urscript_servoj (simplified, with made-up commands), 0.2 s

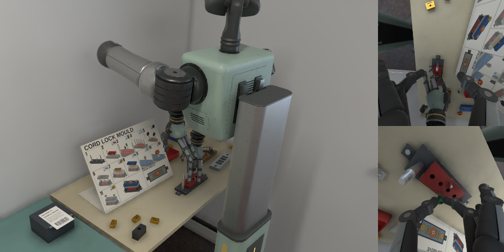R joints 65 44 -119 117 -44 -33 4, 303 -157 64, 2 15 -99, -83 55 7, 6, tips 0 -14 144, 23 81 144, 0 10 146, -23 81 144. L joints 95 -1 -114 124 -67 -9 39, 284 -19 233, 0 0 -100, 99 11 0, 66, tips 0 43 145, 23 -102 129, 0 -41 147, -23 -98 133. Torso joints 923. Base. Camera -629 968 1018, 58 -68 -44, -73 -68 8
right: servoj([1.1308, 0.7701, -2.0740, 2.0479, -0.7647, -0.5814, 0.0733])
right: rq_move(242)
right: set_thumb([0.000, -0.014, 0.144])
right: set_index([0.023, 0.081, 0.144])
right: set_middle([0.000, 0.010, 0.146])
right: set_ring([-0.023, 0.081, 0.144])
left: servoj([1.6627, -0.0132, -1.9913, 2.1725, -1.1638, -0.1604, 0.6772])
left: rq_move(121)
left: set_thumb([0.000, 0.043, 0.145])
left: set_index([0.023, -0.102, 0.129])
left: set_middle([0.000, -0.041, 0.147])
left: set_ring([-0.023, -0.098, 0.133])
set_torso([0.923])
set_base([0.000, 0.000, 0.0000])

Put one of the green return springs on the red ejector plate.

right: servoj([1.1233, 0.7676, -2.0749, 2.0366, -0.7549, -0.5808, 0.0624])
right: rq_move(255)
right: set_thumb([0.000, -0.003, 0.140])
right: set_index([0.023, 0.082, 0.144])
right: set_middle([0.000, -0.006, 0.139])
right: set_ring([-0.023, 0.082, 0.144])
left: rq_move(119)
left: set_thumb([0.000, 0.044, 0.145])
left: set_ring([-0.023, -0.102, 0.129])
set_base([0.000, 0.000, -0.0001])
